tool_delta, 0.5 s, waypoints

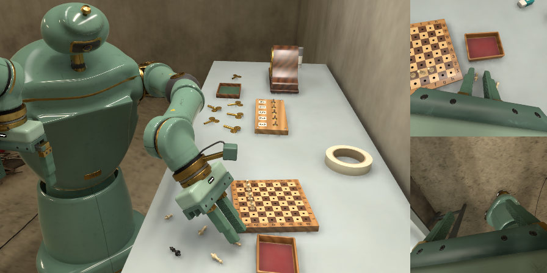R -373 400 601, 0 100 0, -97 0 22, 110. L 52 450 491, 57 77 -30, -48 1 -88, 20. Camera 1283, 0 46 89, 100 1 0

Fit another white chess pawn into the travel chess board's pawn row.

R500499500500500500500 L489499509498500501501
